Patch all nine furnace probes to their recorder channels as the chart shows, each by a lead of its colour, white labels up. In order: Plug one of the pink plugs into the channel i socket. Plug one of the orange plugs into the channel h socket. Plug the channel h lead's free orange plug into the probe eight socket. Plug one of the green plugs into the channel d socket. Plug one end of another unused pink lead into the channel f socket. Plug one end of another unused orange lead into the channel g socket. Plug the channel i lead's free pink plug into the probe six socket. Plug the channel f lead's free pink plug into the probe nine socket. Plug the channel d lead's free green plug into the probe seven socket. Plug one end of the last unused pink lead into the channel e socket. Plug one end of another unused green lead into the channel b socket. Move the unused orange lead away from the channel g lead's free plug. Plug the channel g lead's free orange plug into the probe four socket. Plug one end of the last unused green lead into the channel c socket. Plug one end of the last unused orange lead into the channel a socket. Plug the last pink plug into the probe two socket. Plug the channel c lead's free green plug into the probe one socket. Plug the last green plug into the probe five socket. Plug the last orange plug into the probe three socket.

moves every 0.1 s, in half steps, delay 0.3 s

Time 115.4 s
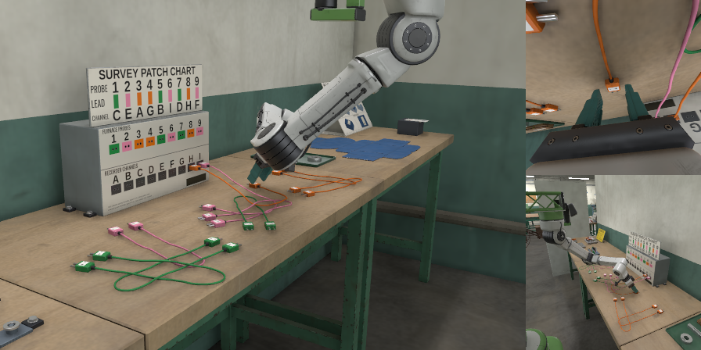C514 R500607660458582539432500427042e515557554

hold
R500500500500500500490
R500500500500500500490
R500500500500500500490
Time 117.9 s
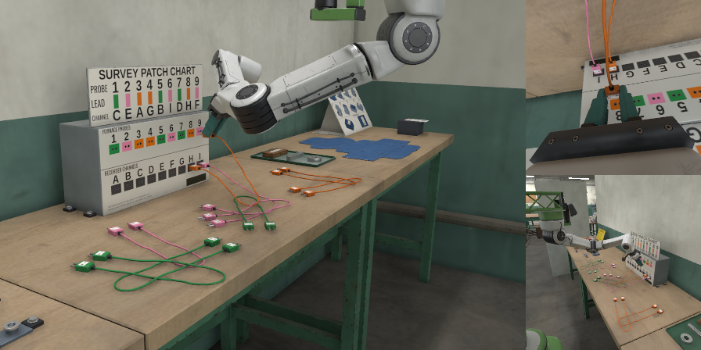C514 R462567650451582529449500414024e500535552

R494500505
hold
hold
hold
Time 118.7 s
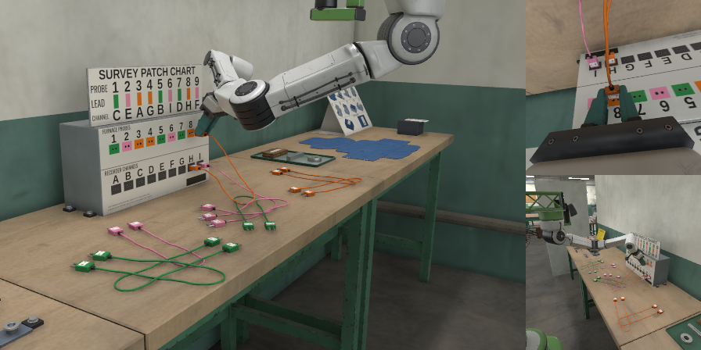C514 R456567653451582529449500414024e499533555

R479498513
R473500515
R479500513
R478500514
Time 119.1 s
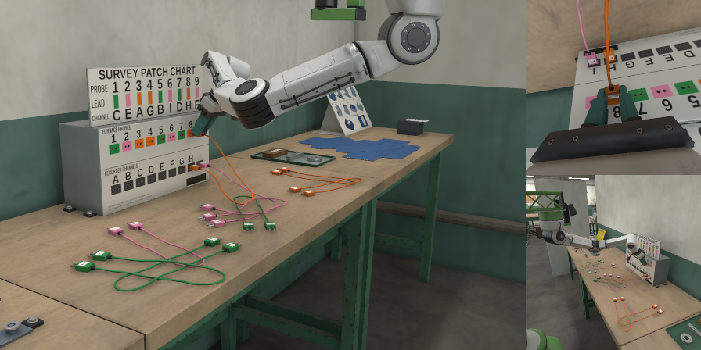C514 R454567655450582529450500414024e499533557

R482500510
R485500507
R494500502e498496494
R503500497
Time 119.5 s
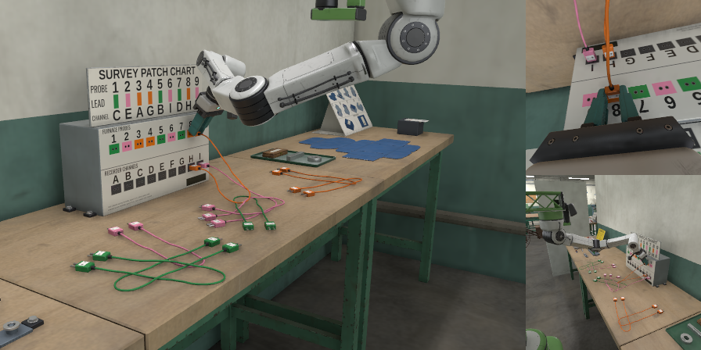C514 R452567656452583529449500414024e499532559

R506500498
hold
hold
R504500499499500498510
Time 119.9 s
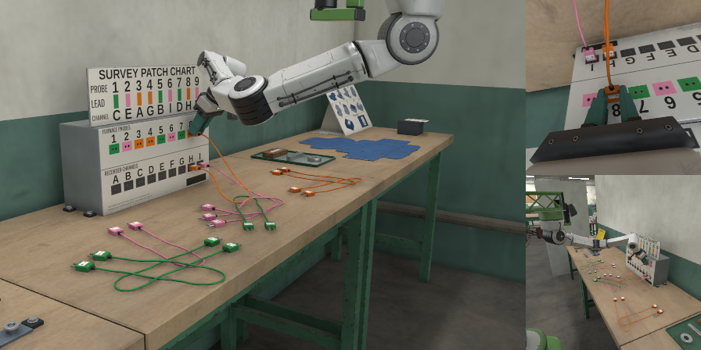C514 R452567656450581530449500414024e499531558

hold
hold
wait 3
R503496497
R521484484
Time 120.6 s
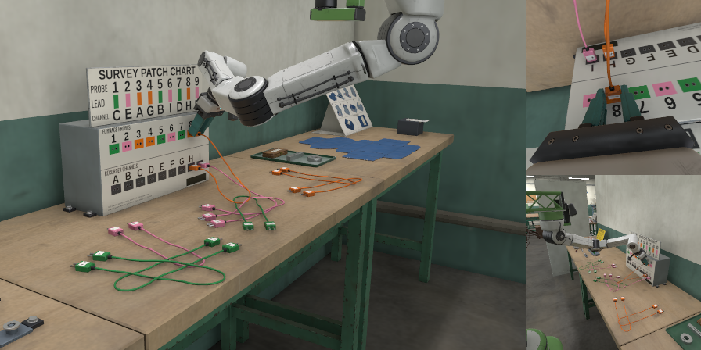C514 R452567656450582530449500414034e499532558

R542472469500496500500
R561472442499482498500
R568484417497464497500e506514461
R562508398498444494500e511524464
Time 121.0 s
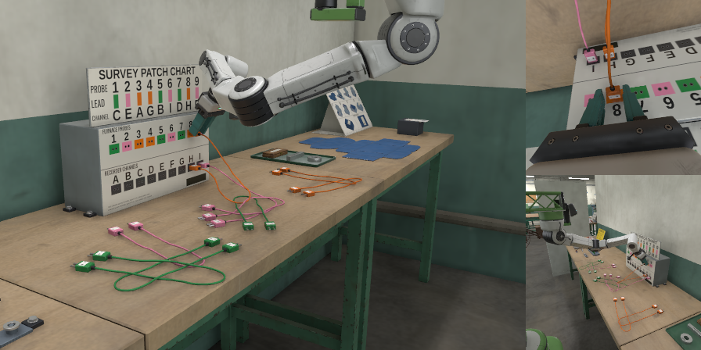C514 R454566655450582529449500414034e499532557

R553528390498430491512e519536473
R544542393498424491500e516528476
R538546398499424490500e506506473
R535546400499424490500e496490471
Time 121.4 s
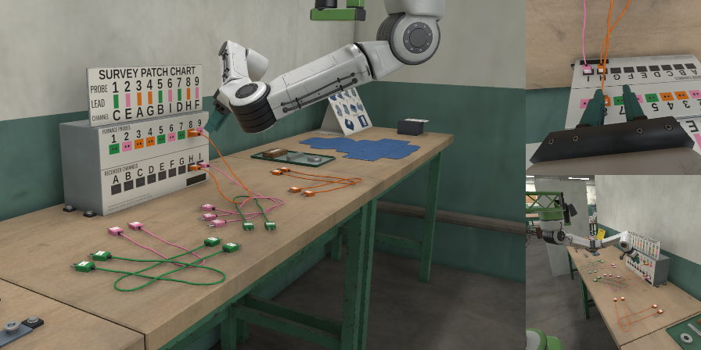C514 R468564636446583513478501403034e501537547

R535544403501422492500e488472468
R535544406503422492500e484458463
R536544408503422492500e489462460
R539546408503424492500e500482455
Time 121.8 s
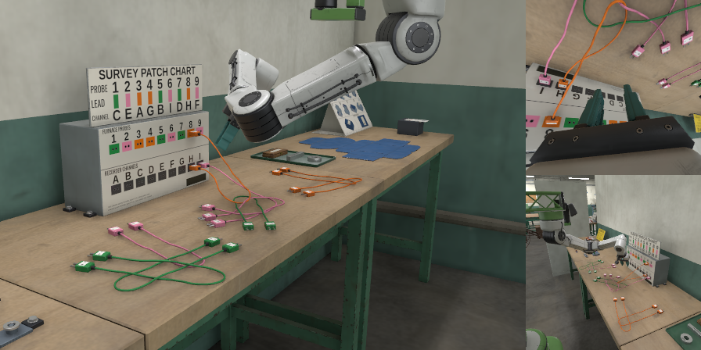C514 R476574615453587485532501405046e501536541

R541546406505424493500e510494444
R541546404508424493500e518498432
R545548402509426495500e522494422
R548548406507432496500e524486418
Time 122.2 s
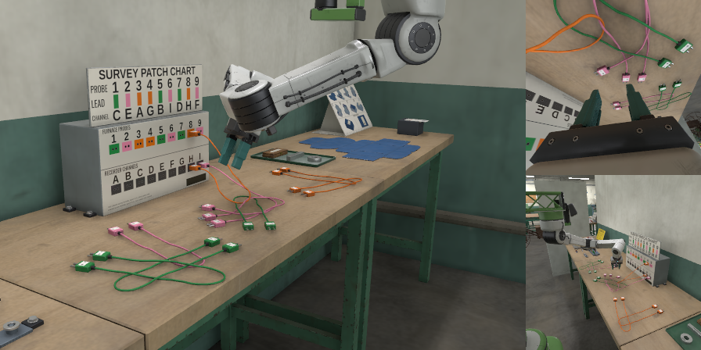C514 R484583595471590466577501436046e501531530

R546544415506444498500e522478425
R531540441503464497500e521492448
R518534469502482499500e517510474
R508524488e511512491
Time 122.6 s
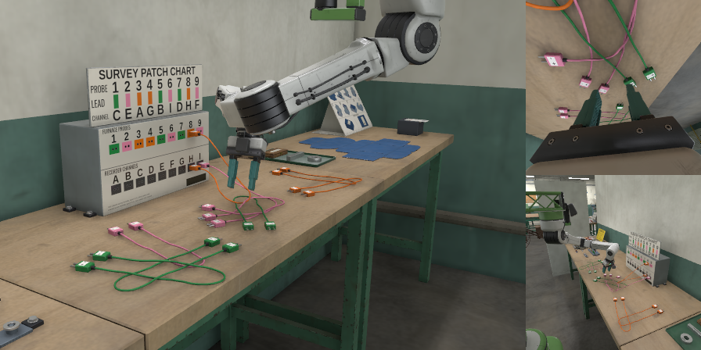C514 R493593575493592462598501483046e506529514

R502510496500498500500
hold
R500500500
hold
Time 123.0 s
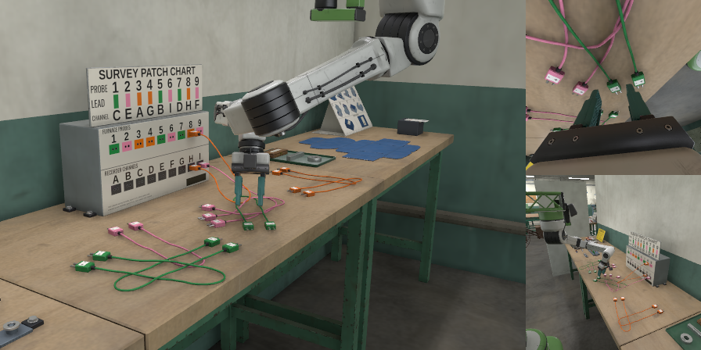C514 R497600569498593463600500495046e508530510

hold
R500514484500498500500
R501526470500494500500
R501536467500494500500
R499536477500496500500
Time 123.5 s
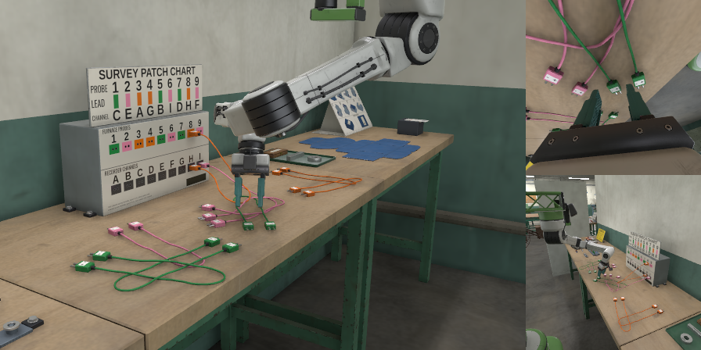C514 R497601567498593463600500496046e509531509

R499532487
R499522496
R500512500
hold
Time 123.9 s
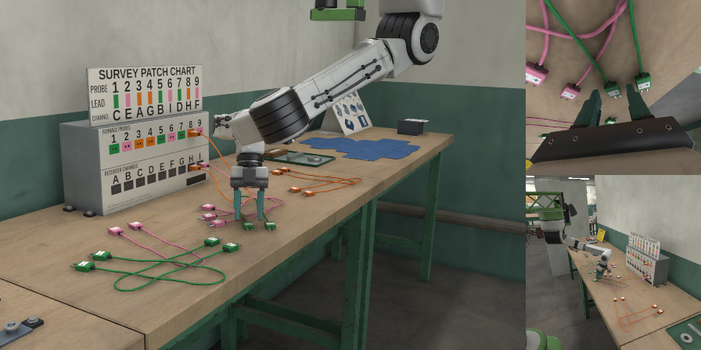C514 R497608562500593462600500499046e512533506

hold
R500500500500500500460
R500500500500500500460
R500500500500500500460
hold
R502498499500500500461
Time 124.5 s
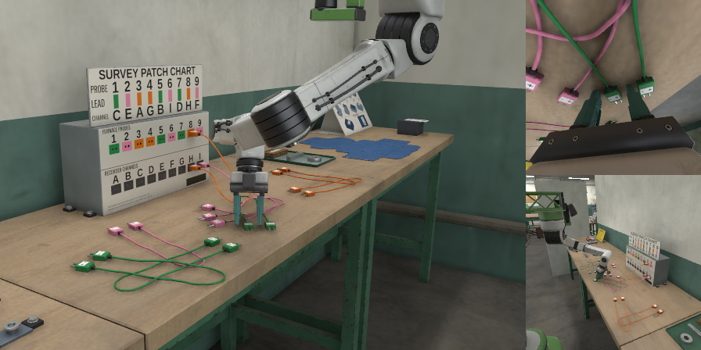C514 R497610562500593462600500499046e513535506

hold
hold
R500500500
hold
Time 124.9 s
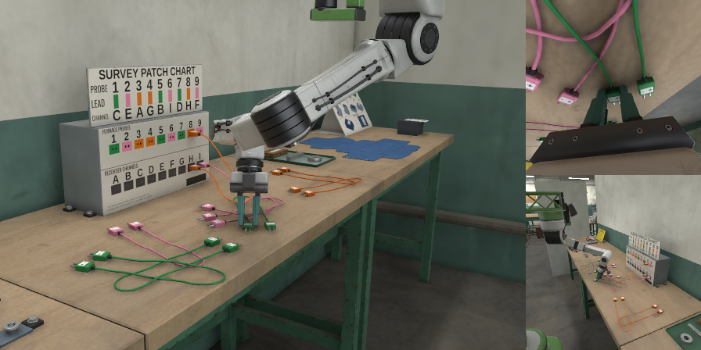C514 R497610562500593462600500499025e513535506

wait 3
R497468503500506500500e487476498
R492436507500518500500e479456497
R473422521500542500500e467440508
R455428537500566500500e460432519
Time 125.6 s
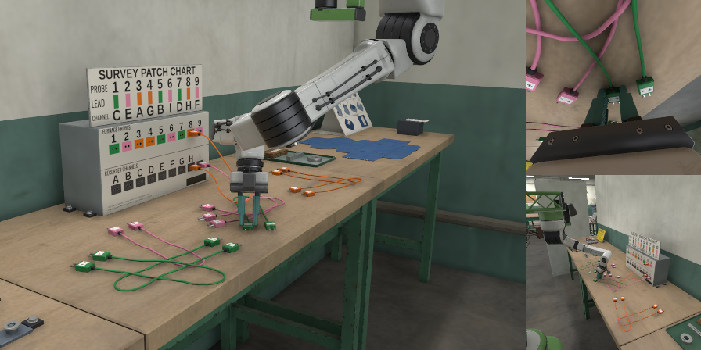C514 R497610562500593462600500499024e513535506

R441448548500578500500e460434530
R438468554500580500500e465442530
R437482555500578500500e472452529
R438488554500578500500e480460523
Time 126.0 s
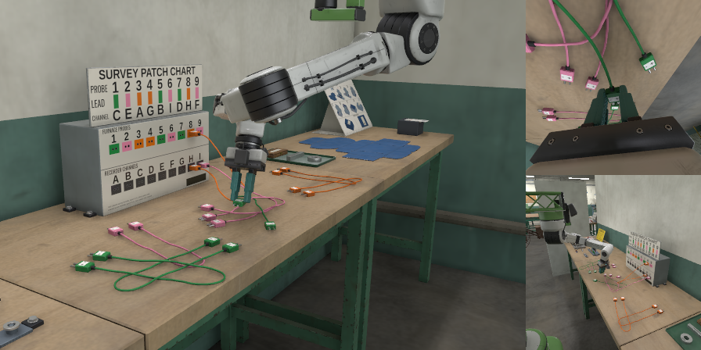C514 R490594568486593465593500463024e507523507

R440492552501580502500e486462515
R441496554501580502500e489468512
R442496556500580500500e491472511
R441498557500580500500e497492503
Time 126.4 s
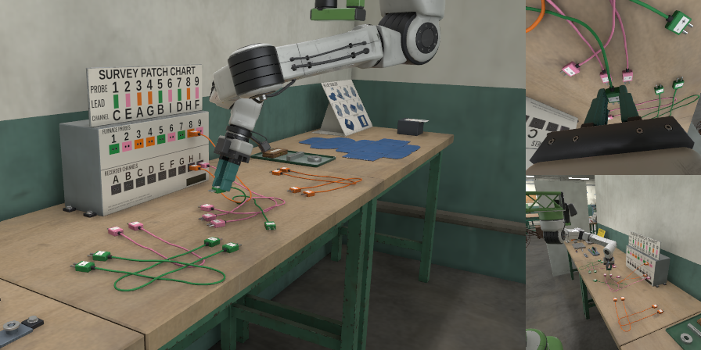C514 R476591579470593478558499418024e500512513

R439498558501580502500e503512497
R436502558501580502500
R428510563500578500500
R419516565502570499500
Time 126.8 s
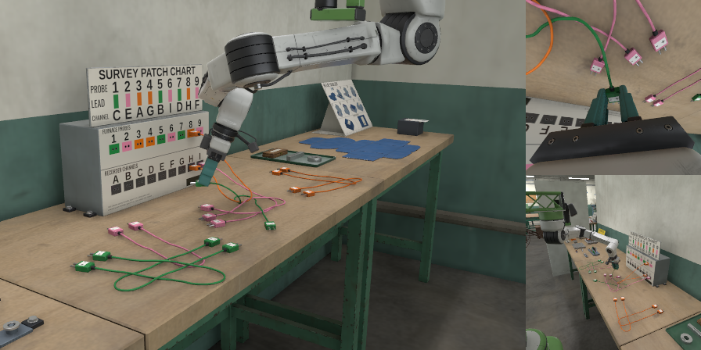C514 R462590593462593501495500400024e499508516

R421520558503544500500e486524552
R429522546e486522560
R445516534
R460506524500500500500
